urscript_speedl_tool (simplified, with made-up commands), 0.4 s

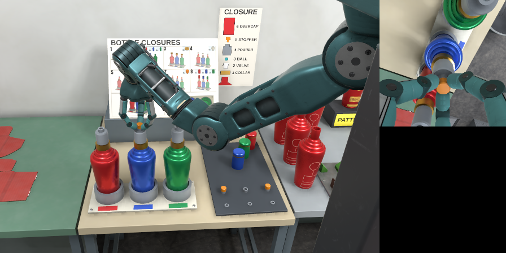R -133 560 885, -1 100 0, -6 0 -100, 13, tips 0 -14 151, 13 8 152, -13 7 152. Base. Camera 839, 1 54 84, 100 -2 0

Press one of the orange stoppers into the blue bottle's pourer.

speedl(in_tool([0.000, 0.001, -0.029, 0.00, 0.00, 0.00]), a=5)
rq_move(217)
set_thumb([0.000, -0.017, -0.001])
set_index([0.016, 0.008, -0.003])
set_middle([-0.018, 0.011, -0.003])
set_base([0.000, 0.000, 0.000])
